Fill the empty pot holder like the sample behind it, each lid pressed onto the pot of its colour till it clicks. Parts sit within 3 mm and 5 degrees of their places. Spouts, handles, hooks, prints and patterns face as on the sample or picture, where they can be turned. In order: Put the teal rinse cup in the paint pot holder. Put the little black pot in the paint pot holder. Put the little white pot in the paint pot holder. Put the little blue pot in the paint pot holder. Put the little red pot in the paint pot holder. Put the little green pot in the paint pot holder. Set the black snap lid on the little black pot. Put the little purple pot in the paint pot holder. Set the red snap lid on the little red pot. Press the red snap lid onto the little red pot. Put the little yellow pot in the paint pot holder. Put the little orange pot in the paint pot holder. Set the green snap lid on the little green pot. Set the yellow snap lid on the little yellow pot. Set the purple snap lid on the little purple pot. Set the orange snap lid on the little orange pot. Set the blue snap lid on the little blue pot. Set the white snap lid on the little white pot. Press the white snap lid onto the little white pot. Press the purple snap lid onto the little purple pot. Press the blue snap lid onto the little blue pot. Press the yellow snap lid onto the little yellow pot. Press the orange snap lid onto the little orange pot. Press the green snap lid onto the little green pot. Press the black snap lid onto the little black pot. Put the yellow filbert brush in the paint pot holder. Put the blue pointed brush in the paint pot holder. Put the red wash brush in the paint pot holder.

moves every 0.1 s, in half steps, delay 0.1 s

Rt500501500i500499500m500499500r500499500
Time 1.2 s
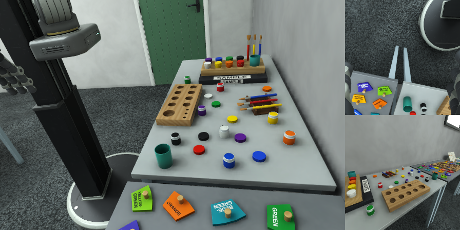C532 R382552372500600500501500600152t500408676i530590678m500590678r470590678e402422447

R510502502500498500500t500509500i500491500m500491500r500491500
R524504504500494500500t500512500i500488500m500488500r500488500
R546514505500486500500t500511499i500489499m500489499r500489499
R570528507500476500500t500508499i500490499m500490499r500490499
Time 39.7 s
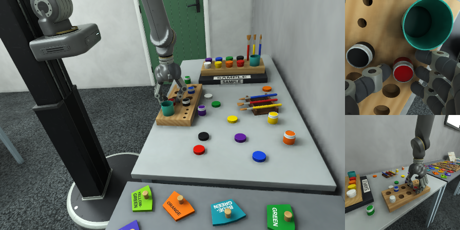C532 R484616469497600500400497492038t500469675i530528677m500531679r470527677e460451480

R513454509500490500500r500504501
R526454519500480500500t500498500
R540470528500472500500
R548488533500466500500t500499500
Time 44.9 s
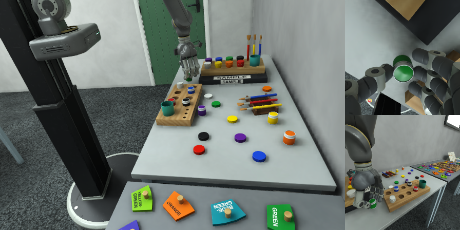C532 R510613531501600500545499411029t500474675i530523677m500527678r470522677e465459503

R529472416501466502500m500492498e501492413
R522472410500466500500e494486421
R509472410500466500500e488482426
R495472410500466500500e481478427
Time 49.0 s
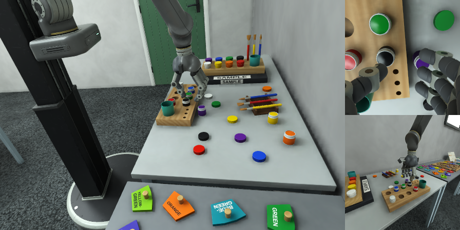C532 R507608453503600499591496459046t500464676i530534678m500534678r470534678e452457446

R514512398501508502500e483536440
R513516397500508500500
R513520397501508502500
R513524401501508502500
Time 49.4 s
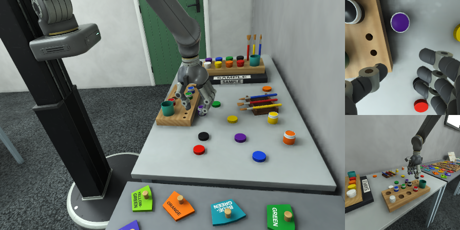C532 R510611430501600500589499454046t500464676i530534678m500534678r470534678e449466433

R514528412498508501500
R509530438498506501500
R504528467
R502518486
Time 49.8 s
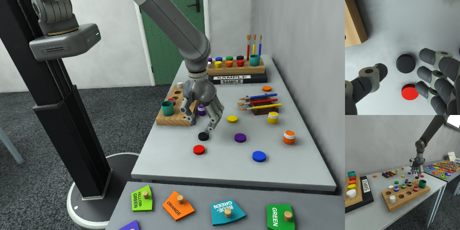C532 R513618414500600501586501449046t500464676i530534678m500534678r470534678e449476427

hold
hold
hold
R498510501
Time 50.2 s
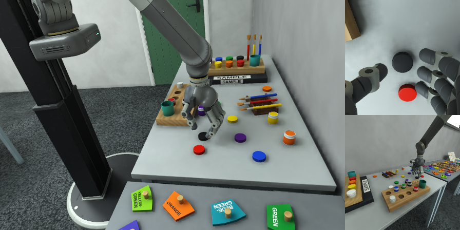C532 R513619412500600500586500449046t500464676i530534678m500534678r470534678e449476427

R498524501
R500530500
R502528499t500504500i500496500m500496500r500496500
R500522500i500495500r500495500
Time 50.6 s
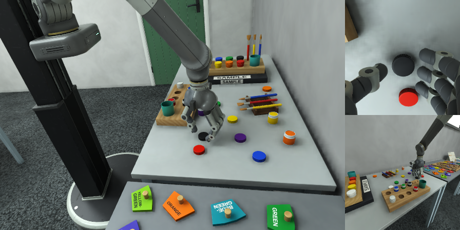C532 R513624412500600500586500449046t500464676i530534678m500534678r470534678e450481427

R499514503t500504500i500495500m500496500r500495500
R501506502t500504500i500496500m500496500r500496500
Rt500501500i500499500m500499500r500499500
Rt500504500i500499500m500499500r500498500
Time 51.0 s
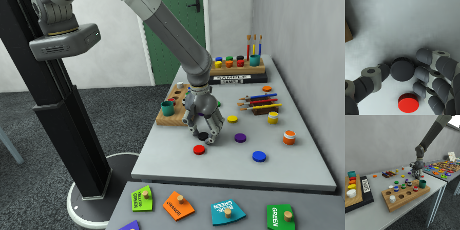C532 R513626412500600500586500449037t500469676i530528678m500529678r470528678e451482427

hold
Ri500499500m500498500
Ri500498500r500499500
R500502500t500504499m500497499
R501488502r500499500
R499470507m500496499e488474499
R492456530i500499500r500499500
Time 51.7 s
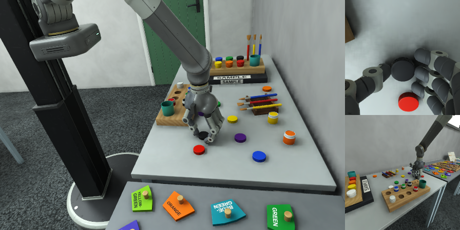C532 R513623413500600500586500449036t500470676i530526678m500529678r470527678e450479427

R484450556
R482456579
R481466591
R478474594
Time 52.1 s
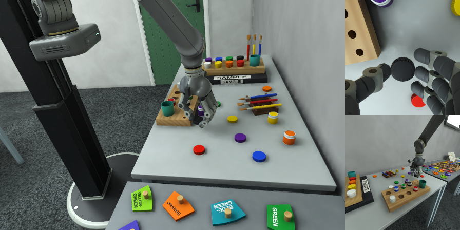C532 R509614429501600499586499449036t500470676i530526678m500529678r470526678e450466435

R476478595
R477480597e509462547
R477482597
R479486592
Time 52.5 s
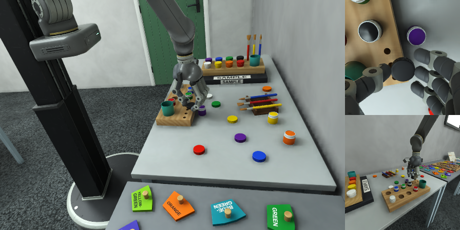C532 R504609451501600500586499449036t500470676i530526678m500529678r470526678e452456446

R481490582
R486500560
R492506535
R497506512
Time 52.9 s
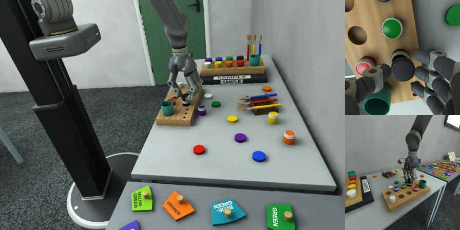C532 R500609464500600499586499449036t500470676i530526678m500529678r470526678e454453455

R499502503
hold
hold
R500508500
R499516498
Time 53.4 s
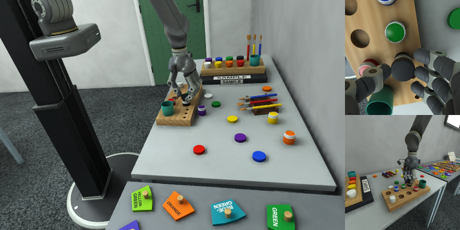C532 R500609465500600500586500449036t500470676i530526678m500529678r470526678e455453455

R499518498
R502516499t500502500m500497500
R501510502t500501500m500499500
R500506500t500499500i500501500m500501500r500501500
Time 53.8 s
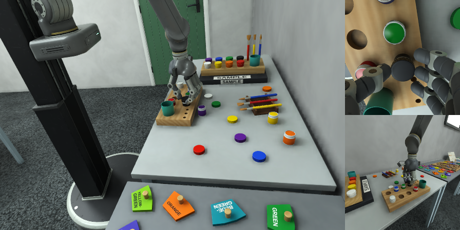C532 R500613464500600500586500449036t500470676i530526678m500530678r470526678e457456456

Rt500498500i500503500m500502500r500503500
Rt500496500i500504500m500503500r500504500
Rt500496500i500504500m500504500r500504500
Ri500505500m500501500r500504500
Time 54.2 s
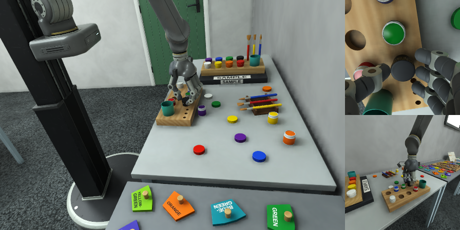C532 R500614464500600500586500449041t500467676i530528678m500532678r470529678e457456455

R498498501r500503500
R500486500
R505474497500504500500t500501500i500500501m500499500
R512476492500516500500t500501500i500499500
